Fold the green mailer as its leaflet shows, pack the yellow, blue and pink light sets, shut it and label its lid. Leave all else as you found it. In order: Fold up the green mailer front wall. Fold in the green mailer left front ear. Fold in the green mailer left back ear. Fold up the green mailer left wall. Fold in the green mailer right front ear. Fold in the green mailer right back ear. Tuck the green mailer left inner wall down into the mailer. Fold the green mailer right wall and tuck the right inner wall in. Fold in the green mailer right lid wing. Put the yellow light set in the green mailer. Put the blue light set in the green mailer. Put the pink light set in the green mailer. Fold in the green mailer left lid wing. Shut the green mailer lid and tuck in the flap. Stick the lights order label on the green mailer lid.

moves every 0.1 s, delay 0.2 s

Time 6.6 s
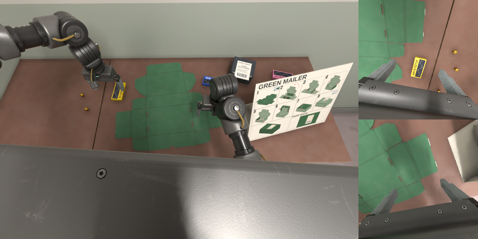C566 R535670332500600500600500493110e558637261 L421661361500600500400500507110e383567322

hold
B500500506
B500500521
L499500499 B500500539
R498499500 B500500552
R497499500 L497500499 B500500556
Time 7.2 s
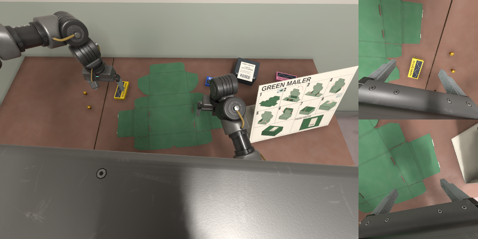C566 R535670332500600500600500494110e557637259 L420661361500600500400500507110e383567323

L498500499 B500500550
B500500538
L503499500 B500500518
hold
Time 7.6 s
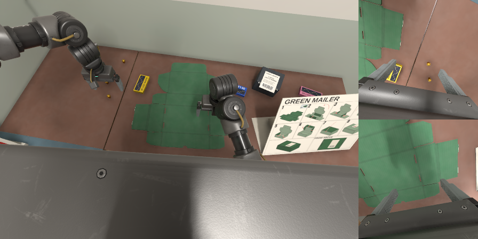C566 R535670332500600500600500493110e559637260 L420661361500600500400500507110e384567323

R503501500 L503500501
L501500501
hold
R499499499
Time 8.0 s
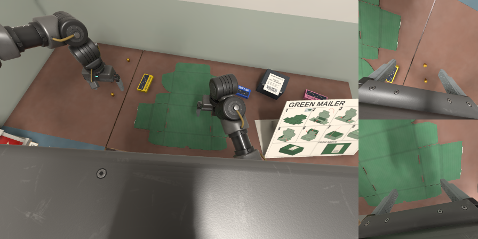C566 R535670332500600500600500494110e557637261 L420661361500600500400500507110e382567321

hold
hold
hold
R500501500 L500501500
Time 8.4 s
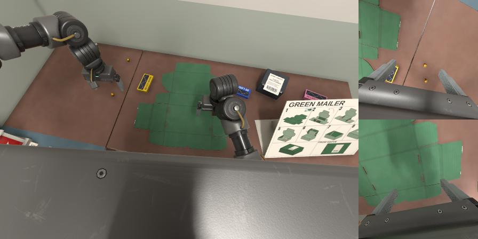C566 R535670332500600500600500493110e558637261 L421661361500600500400500507110e383567322

R500507500e500507500 L500507500e500507500
R500516500e500516500 L500516500e500516500
R500523500e500522500 L500523499e500523500
R500525500e500523499 L500525500e500524500
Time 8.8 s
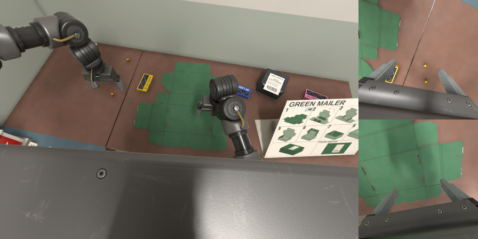C566 R535670332500600500600500493110e558637261 L421661361500600500400500507110e383566322

R500523500e500522500 L500523500e500522500
R500516500e500520501 L500516500e499518500
hold
R500501500
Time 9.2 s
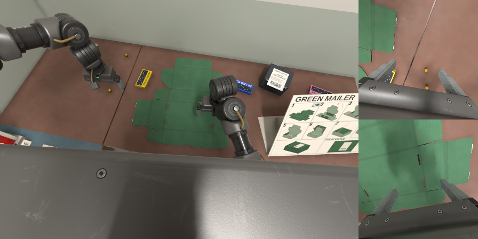C566 R535671331500600500600500493110e558636260 L420662361500600500400500507110e383566321

hold
hold
hold
L500501500
R499499504502499500500
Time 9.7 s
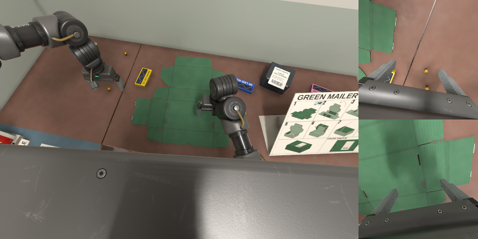C566 R535670332500600500600500494110e558637261 L420661361500600500400500507110e382567322

R497496513506497499500
R493491525511495498500
R488486537516492497500
R482481548521488497500
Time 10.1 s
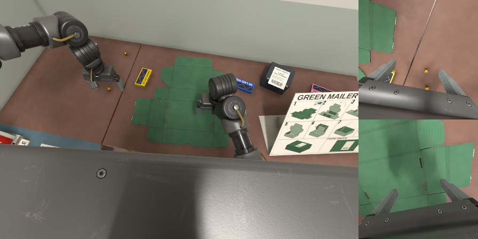C566 R534669335501600505600499496110e558637262 L420661361500600500400500507110e382567322

R475474555525485497500
R467468557528482497500
R458464556530478499500
R450462551531473500500e522480538
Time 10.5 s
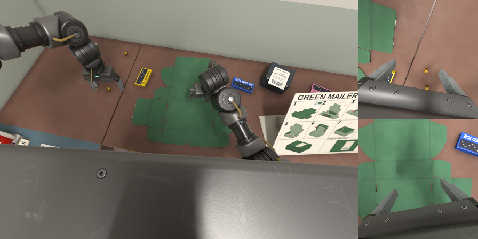C566 R526660355502594535599493512110e563634271 L420661361500600500400500507110e382567322

R444463541529469501500e525476540
R442469527525466502500e527472541
R445480512520465502500e527469538
R453492498514463501500e529465536
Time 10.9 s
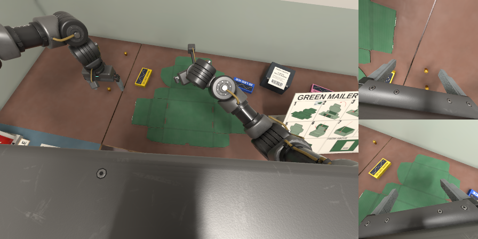C566 R506646374483572567588481543110e572626287 L420661361500600500400500507110e382567322

R466505486508463499500e529462534
R482517478501465497500e529460531
R499526473495468495500e528459528
R516529471490473494500e527459524
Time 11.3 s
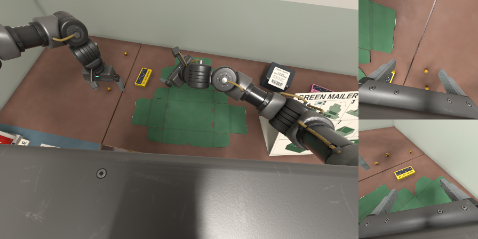C566 R489644372450561562558470576110e583613302 L420661361500600500400500507110e382567322

R530530471487477493500e526460520
R539528473485482492500e523462516
R544523476485486492500e520466512
R544518479485490492500e516470510
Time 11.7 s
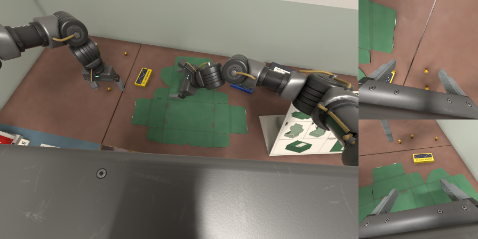C566 R496655361439572533525478594110e594596311 L420661361500600500400500507110e382567322

R540513482487493493500e514475507
R533508487489496495500e510481505
R522504491492498496500e506487503
R512502495e502492503
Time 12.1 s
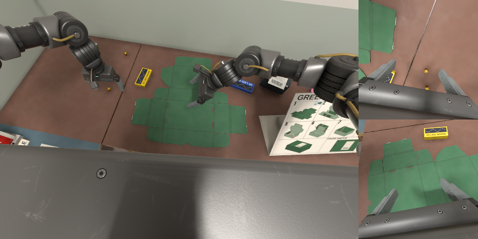C566 R513662354444582511511495599110e601585315 L420661361500600500400500507110e382567322

R504501498498499499500e500497501
hold
R500500500
hold
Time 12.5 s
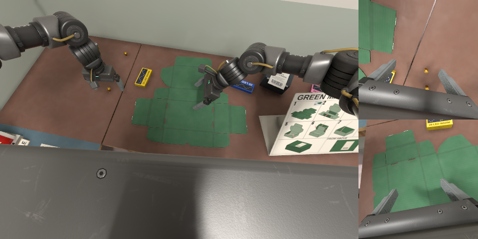C566 R517663352446584505510500600110e603581316 L420661361500600500400500507110e382567322

L501500499
L510500494500506500500
L523500486500513500500
L538500477501521501500
L548500471501526501500
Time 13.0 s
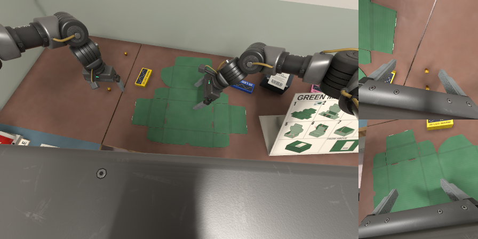C566 R517663352446584505510500600110e603581316 L422661361500600500400500509110e383567322

L555501468501530501500e529497518
L556502467501531501500e535496520
L557502466501532501500e539500519
L557502465500532500500e545502518
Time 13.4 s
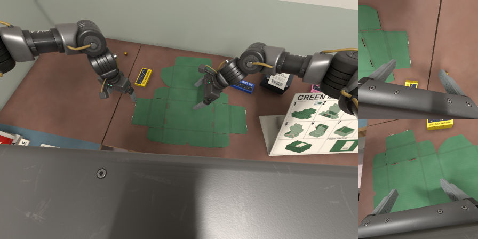C566 R517663352446584505510500600110e603581316 L440661350499600501409499542110e390568326

L556502466500531500500e553496519
L556502467501531500497e557498516
L557502467501531500500
R500501499500500500495 L557503465501532500500
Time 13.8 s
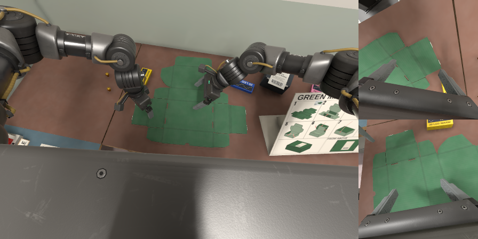C566 R517663352446584505510500600110e603581316 L463662336499600503437497577110e409567334

R500510499 L557504465501532500500
R499522499501500500485 L556505466501531500500
R499533499 L550513471501527500500e555512494
R500538500500500500495 L541523475501523499500e545517490
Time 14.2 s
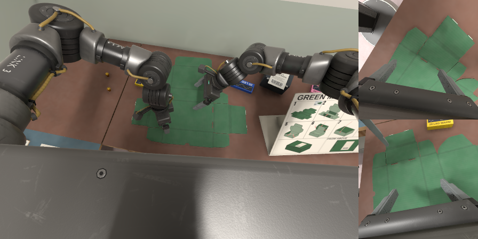C566 R517665352446584505509500600105e602582316 L486664322501600505477496597107e433570337

R500534500 L526530484500514499500
R499525500 L511531494500506499500
R500517500 L500521500
R499513500 L498509500
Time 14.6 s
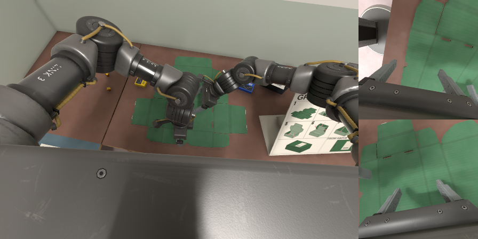C566 R517678352445584505509500600090e597590314 L502671312503600505509494599107e451577333

R500507500
hold
hold
hold
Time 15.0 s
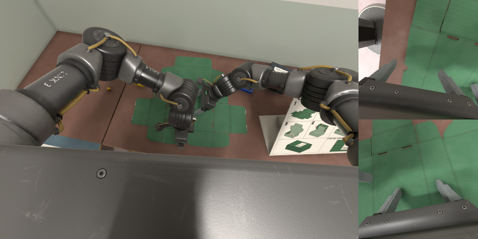C566 R517683352445584505509500600090e596592314 L503677312503600505510494599107e451581332

hold
L500500501
L500500502
hold
hold
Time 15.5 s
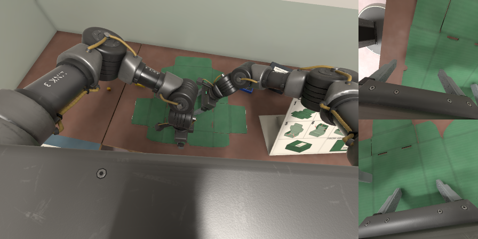C566 R517682352445583505509500600090e596592314 L503677312503600505510494599107e451581332

hold
R501509500 L500508502
R501512500 L500514503
R501514500 L500516503
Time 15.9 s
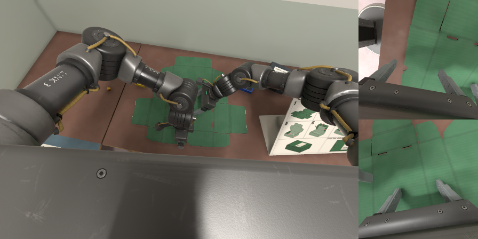C566 R517682352445583505509500600090e596592314 L503677312503600505510494599107e451581332

R501517500 L500513504
L500511504
R501517500500501498500 L500509505
L500506509
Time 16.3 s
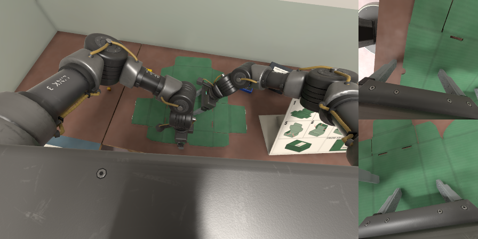C566 R517683353444583505509500600090e595593315 L503682314503600506510494599107e451584332

L500505513
L501504516
L501504519
L501503518
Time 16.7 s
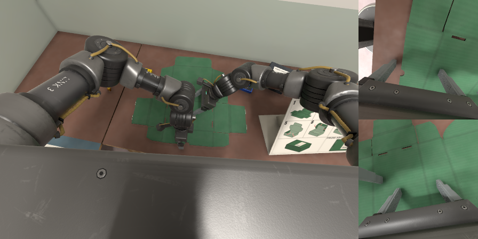C566 R517683354444583505509500600090e595593315 L503684315503600503510496599109e451585332

L501503516
L500502514
L500502513504499500497
R500517499
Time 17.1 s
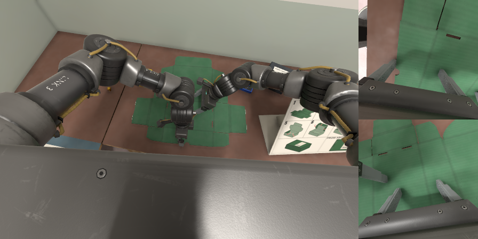C565 R517683354444583505509500600090e595593315 L503684318503600502510497599109e450585332

hold
hold
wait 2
L501500513
L501497513
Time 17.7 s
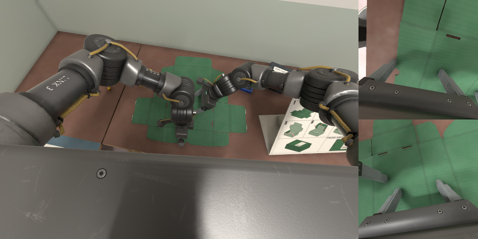C566 R517683354444583505510500600090e595593315 L503684318503600502510497599109e451585332

R500518498500500498500 L501494512
L501491511
L501489511e500488505
L501488512
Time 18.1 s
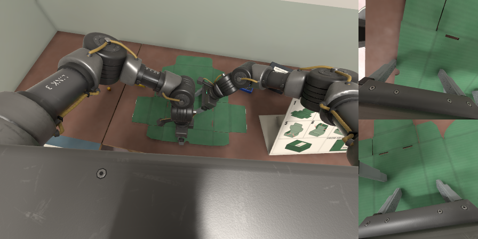C566 R517682354444583506510500599090e595593315 L503682319502600504510496599108e450584332

L502487514
L502486516
L502484519
L502483524502499499497
